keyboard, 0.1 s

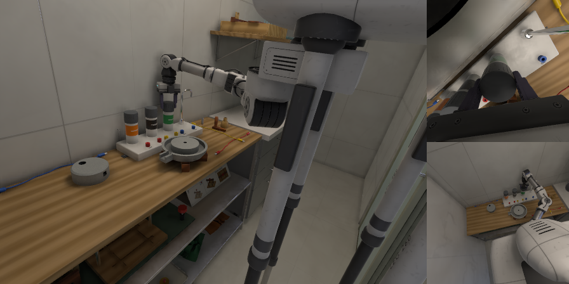R -204 350 1142, 0 100 0, 89 0 45, 58. Base. Camera 1325, 4 43 90, 100 -10 0

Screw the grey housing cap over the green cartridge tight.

> e11 x9
